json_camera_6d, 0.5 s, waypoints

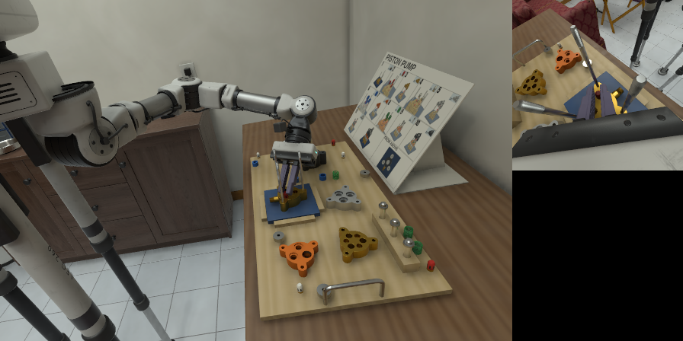R 74 47 725, -25 94 -25, -88 -11 47, 11. Base. Camera 504, -17 -84 -52
{"arm": {"position": [0.074, 0.047, 0.725], "rotation": [-0.408, -0.332, -0.850, -0.878, -0.113, 0.465], "gripper": 0.011}, "base": [0.000, 0.000, 0.000]}

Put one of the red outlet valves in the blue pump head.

{"arm": {"position": [0.075, 0.050, 0.726], "rotation": [-0.408, -0.330, -0.851, -0.881, -0.104, 0.462], "gripper": 0.026}, "base": [0.000, 0.000, 0.000]}
